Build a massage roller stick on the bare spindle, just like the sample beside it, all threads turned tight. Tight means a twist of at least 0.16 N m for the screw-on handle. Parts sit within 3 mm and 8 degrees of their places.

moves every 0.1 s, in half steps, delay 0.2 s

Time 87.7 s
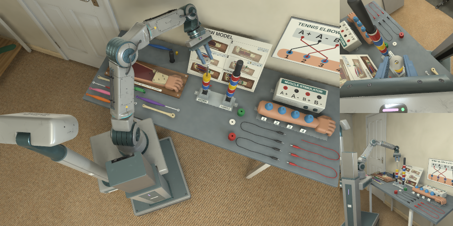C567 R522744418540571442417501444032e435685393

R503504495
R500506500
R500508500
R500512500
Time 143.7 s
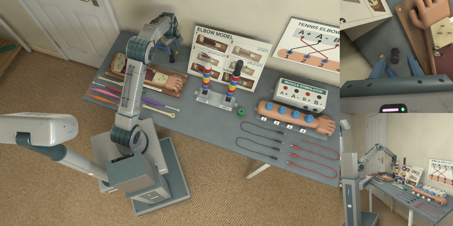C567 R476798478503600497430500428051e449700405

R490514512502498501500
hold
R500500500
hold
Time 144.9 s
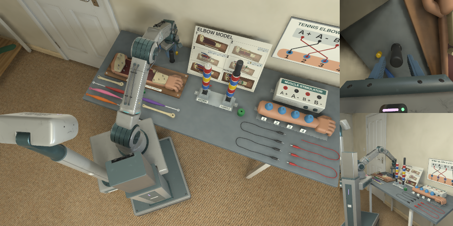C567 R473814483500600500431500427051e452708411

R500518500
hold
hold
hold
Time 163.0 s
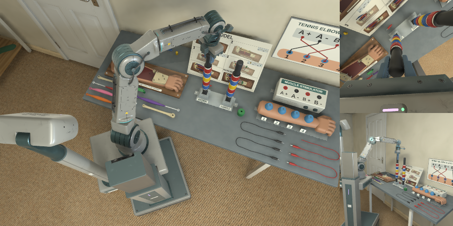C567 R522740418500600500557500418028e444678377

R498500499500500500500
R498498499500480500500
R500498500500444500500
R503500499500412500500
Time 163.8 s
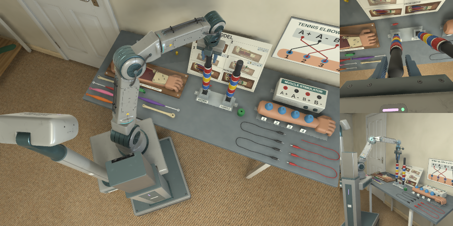C567 R522740418500600500595500470042e445677375

R500498500500388500500
R500498500500388500500
R500500500502388501500
R500500500500388500500e510496480
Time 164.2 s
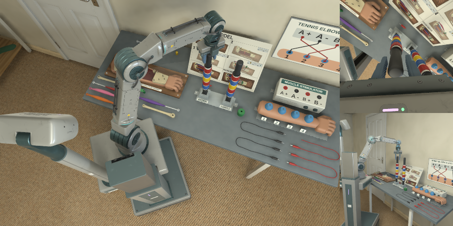C567 R522740418500600499588500548042e447676372

R500500500500390500500
R500500500500390500500
R500500500500388500500
R498500499500388500500
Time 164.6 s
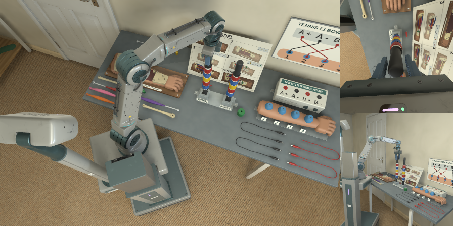C567 R522740418500600500526500597042e449676369

R498498499500390500500
R500500500500390500500
R500500500500388500500
R500500500500388500500
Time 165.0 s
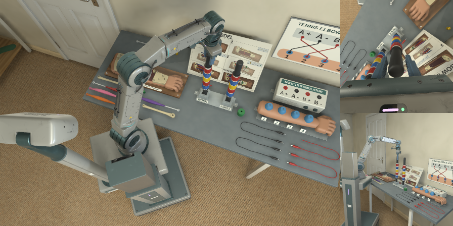C567 R522740418500600500448500586042e450675366

R500500500500388500500
R500500500500390500500
R500500500500390500500
R500500500500388500500
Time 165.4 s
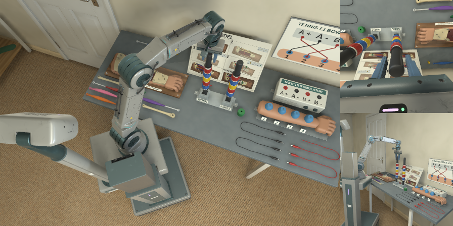C567 R522740418500600500402500521042e452675365

R500500500500388500500
R500500500500388500500
R500498500500388500500
R500498500500390500500
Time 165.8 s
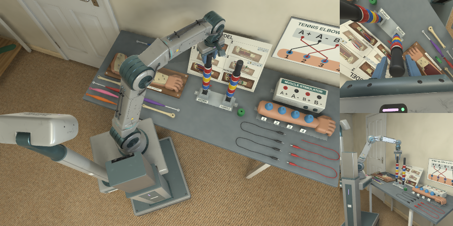C567 R522740418500600500417500444042e453675363

R500500500500390500500
R500500500500388500500e511500486
R500500500500388500500
R501500498500398500500
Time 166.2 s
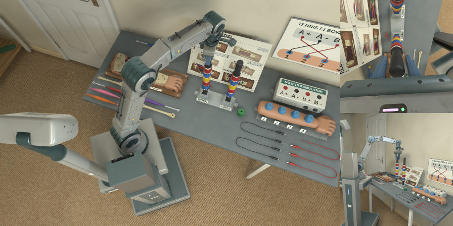C567 R522740418500600500483500402042e455675361

R499500502500412500500
R497500501500438500500
R500500500500472500500
R501500498500494500500
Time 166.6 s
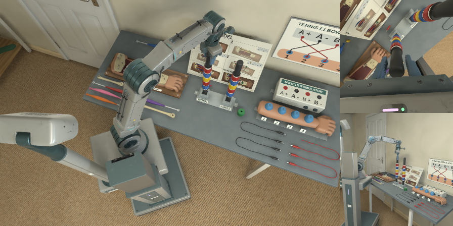C567 R522740418500600500550500413042e457675359

R500500500
hold
R500500500500500500460
R500500500500500500460
R500500500500500500460
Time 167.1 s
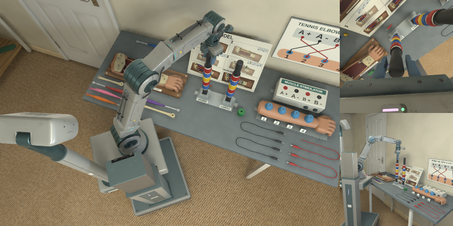C567 R522740418500600500555500417042e457675359

hold
R500500500500520500500
R500500500500556500500
R500500500500588500500
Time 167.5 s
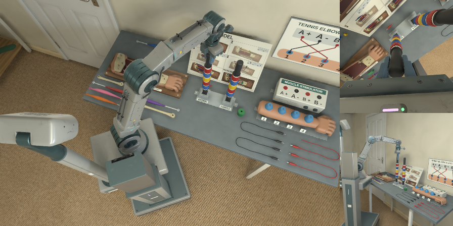C567 R522740418500600500555500417028e457675359

R500500500500604500500
R500500500500610500500
R499500502500612500500
R499502502500612500500
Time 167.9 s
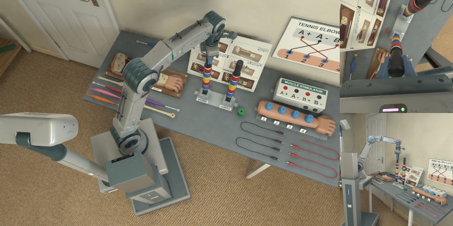C567 R522740418500600500504500400028e456675360

R499502502500612500500
R500502500500610500500
R500502500500610500500
R500502500500612500500
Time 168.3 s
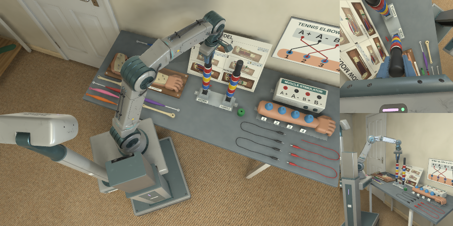C567 R522740418500600500430500429028e454675362

R500502500500612500500
R502504501500612500500
R502504501500612500500
R500504500500612500500
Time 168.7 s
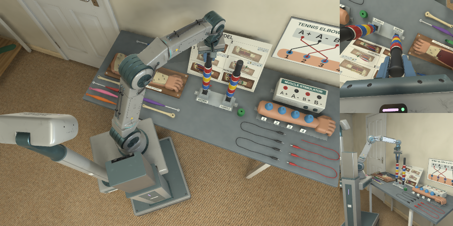C567 R522740418500600500400500501028e452675364

R500504500500612500500
R500504500500612500500e497500505
R502504501500610500500
R502504501500610500500
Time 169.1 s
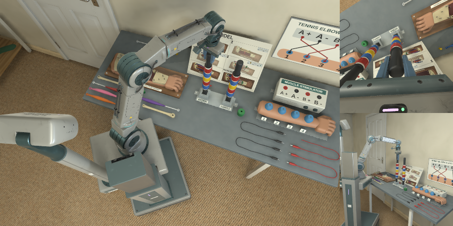C567 R522740418500600500432500573028e451675366

R502504501500612500500
R500504500500612500500
R500504500500612500500
R500504500500612500500
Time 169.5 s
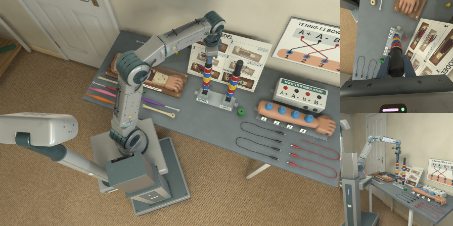C567 R522740418500600500505500600028e450675368

R500504500500612500500
R500504500500612500500
R500504500500612500500
R502504501500610500500
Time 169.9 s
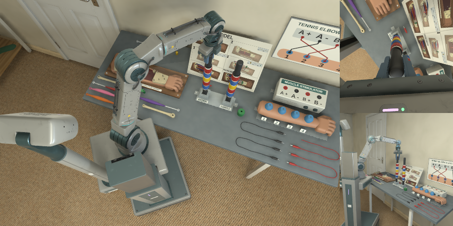C567 R522740418500600500576500565028e448676370

R502504501500610500500
R500504500500612500500
R500504500500612500500
R500504500500604500500e496504509
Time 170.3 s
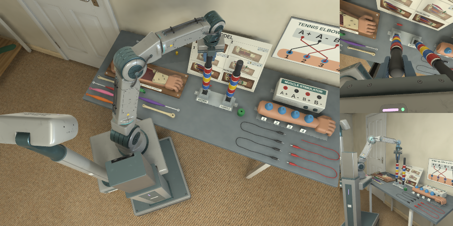C567 R522740418500600500600500491028e446677374

R500504500500588500500
R500504500502562501500
hold
R499504502500508500500
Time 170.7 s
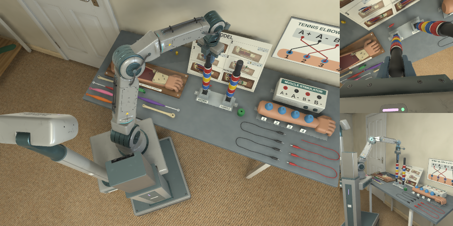C567 R522740418500600500568500426028e445677376

hold
R500504500
R500504500502498501514
hold
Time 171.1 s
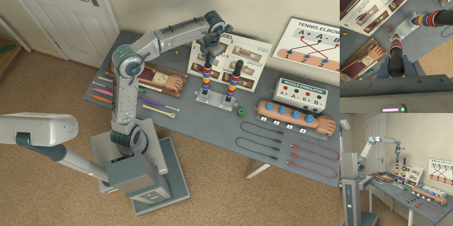C567 R522740418500600500557499418028e444678377

hold
hold
R500500500500480500500
R502500501500442500500
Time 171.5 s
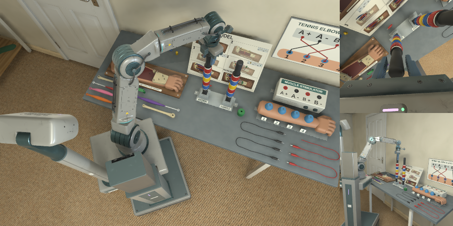C567 R522741418500600500557500418042e444678376

R502500501500412500500
R501500498500396500500
R498500499500390500500
R500498500500388500500
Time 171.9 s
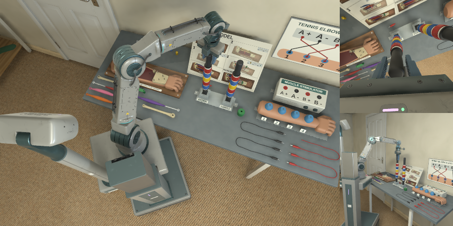C567 R522741418500600500583500444042e445677375

R500498500500390500500
R500500500500390500500
R500500500500388500500
R501500498500388500500
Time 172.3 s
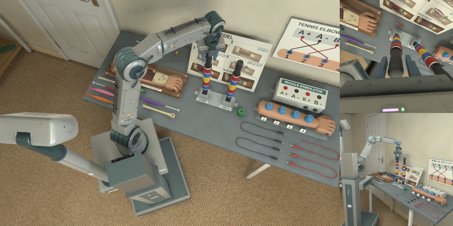C567 R522741418500600499598500520042e447676372

R500500500502388501500
R498500499502388501500
R500500500500390500500
R500498500500390500500
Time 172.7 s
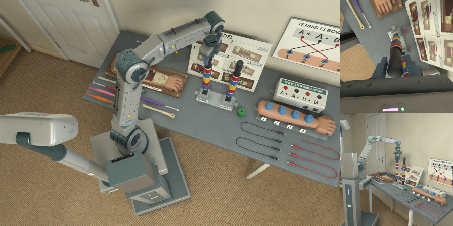C567 R522741418500600500553500585042e449676370

R500498500500388500500
R500500500500388500500
R500500500500388500500
R500500500500388500500
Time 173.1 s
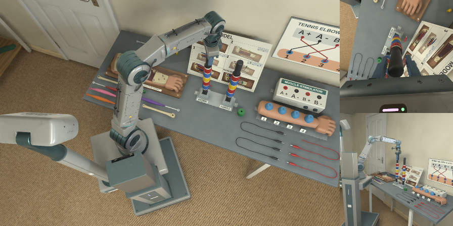C567 R522740418500600500476500597042e450675367

R500500500500388500500
R500500500500390500500
R500500500500390500500
R500500500500388500500
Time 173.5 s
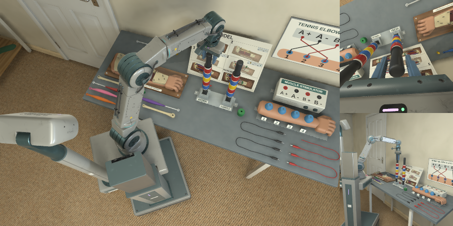C567 R522740418500600500413500549042e451675365

R498500499500388500500e511498483
R500500500500388500500
R501500498500388500500
R499500502500388500500
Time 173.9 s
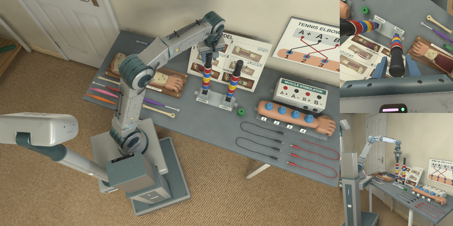C567 R522741418500600500404500471042e453675363

R499500502500390500500
R500500500500390500500
R501500498500388500500
R501500498500388500500
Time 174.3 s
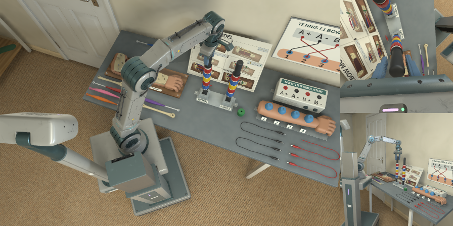C567 R522741418500600500455500411042e455675361

R500498500500398500500
R499498502500412500500
R500500500500438500500
R500500500500470500500
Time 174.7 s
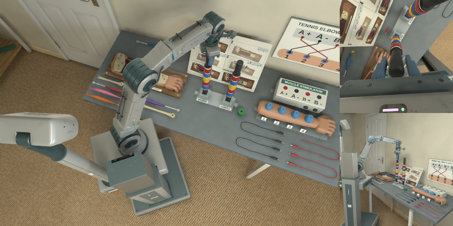C567 R522740418500600500531500405042e456675359

hold
hold
hold
R500500500500502500460
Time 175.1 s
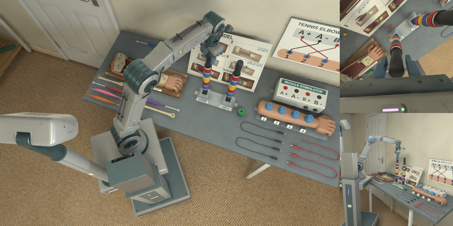C567 R522740418500600500557500418042e457675359

R500500500500502500460
R498500499500500500472
hold
R500500500500520500500
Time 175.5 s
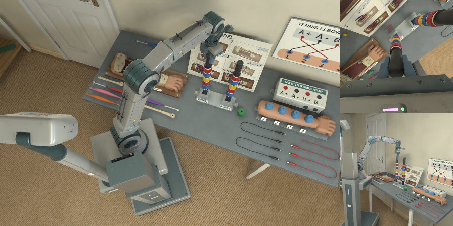C567 R522740418500600500556500417028e457675359

R500500500500558500500
R500502500500588500500
R500502500500604500500
R500502500500610500500
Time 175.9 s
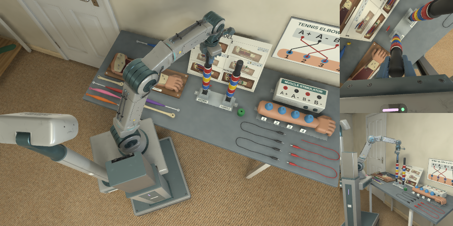C567 R522740418500600500532500405028e456675359

R500502500500610500500
R499502502500610500500
R499502502500612500500
R499504502500612500500
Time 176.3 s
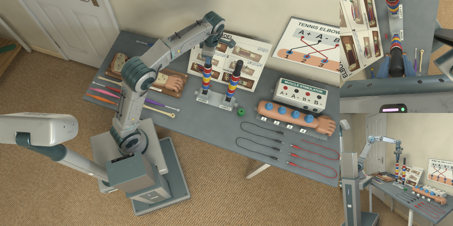C567 R522740418500600500456500410028e455675361

R500504500503612499500
R502504501501612498500
R502504501500612500500
R502504501500612500500
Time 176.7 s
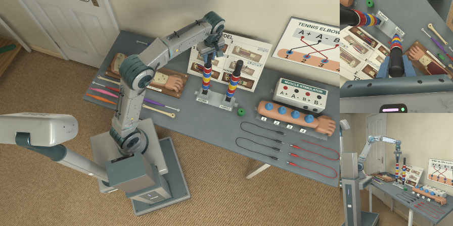C567 R522740418500600500404500470028e453675363

R502504501501612498500
R502504501501612498500e496500502
R502506501501612498500
R502506501501612498500
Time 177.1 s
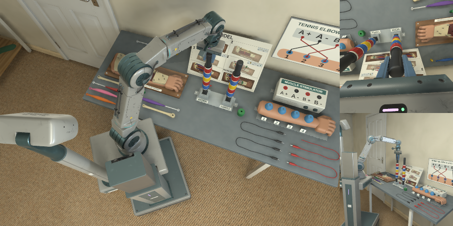C567 R522740418500600500413500549028e452675365

R502506501500612500500
R502506501500612500500
R502506501500612500500
R500506500498612499500
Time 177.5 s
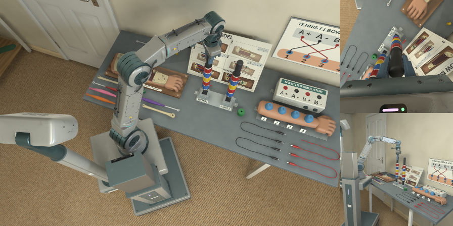C567 R522740418500600500475500597028e451675367

R502506501498612499500
R503506499500612500500
R501506498500612500500
R500506500500612500500
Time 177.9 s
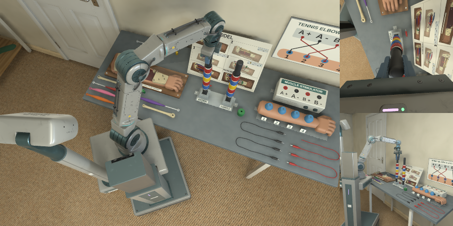C567 R522741418500600500553500585028e449676369

R500506500498612499500
R500506500499612502500
R500506500499612502500
R500506500499610502500
